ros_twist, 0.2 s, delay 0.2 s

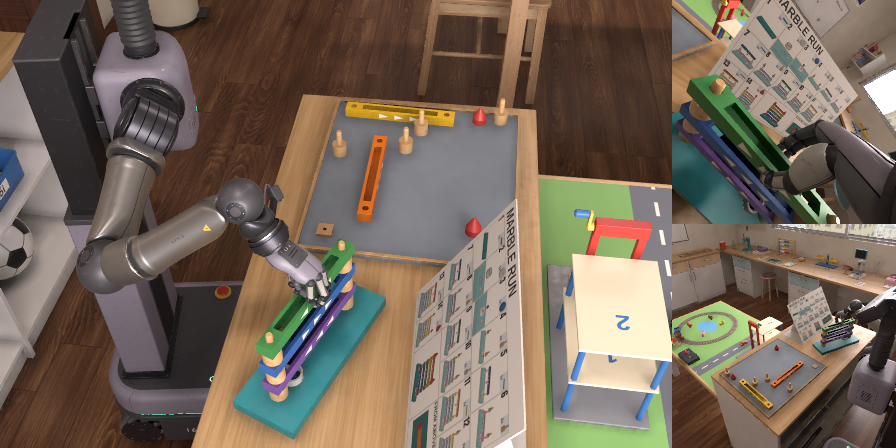R 367 -484 992, 0 1 -100, 87 -50 0, 27, tips 14 18 106, 18 57 106, 3 57 107, -9 34 56. Base. Camera 436 -1287 1961, -2 70 -71, 100 -1 -3

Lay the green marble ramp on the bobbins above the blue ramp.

twist: {linear: {x: -0.002, y: -0.001, z: 0.007}, angular: {x: 0.00, y: 0.00, z: 0.00}}
gripper: {position: 0.041}
thumb: {thumb_x: 0.000, thumb_y: -0.028, thumb_z: -0.004}
index: {index_x: 0.000, index_y: 0.028, index_z: -0.005}
middle: {middle_x: 0.000, middle_y: 0.028, middle_z: -0.005}
ring: {ring_x: 0.000, ring_y: 0.000, ring_z: 0.000}
cmd_vel: {linear: {x: 0.000, y: 0.000}, angular: {z: 0.00}}
